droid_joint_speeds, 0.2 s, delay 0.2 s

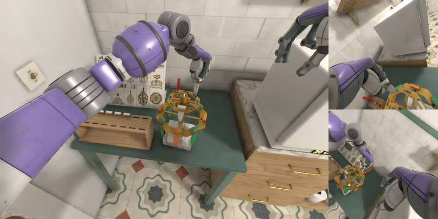R joints 89 53 -35 115 73 -103 33, 460 -221 1243, 0 0 -100, 97 25 0, 41, tips 15 19 124, 23 75 125, 7 75 126, -10 40 66. L joints 88 10 -56 64 63 -69 -6, 617 -44 1084, 3 -3 -100, -65 76 -4, 7, tips 15 -36 124, 24 -58 125, 7 -58 125, -10 -42 56. Torso joints 503. Base. Camera 123 12 1400, 70 10 -71, 14 -99 0

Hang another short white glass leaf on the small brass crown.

[0.00, 0.00, 0.00, 0.00, 0.00, 0.00, 0.00, 0.57, 0.000, 0.000, 0.000, 0.000, 0.000, 0.000, 0.000, 0.000, 0.000, 0.000, 0.000, 0.000, -0.02, 0.00, 0.00, 0.00, -0.01, 0.02, -0.01, 1.00, 0.000, 0.000, 0.000, 0.000, 0.000, 0.000, 0.000, 0.000, 0.000, 0.000, 0.000, 0.000, 0.000, 0.000, 0.000, 0.00]
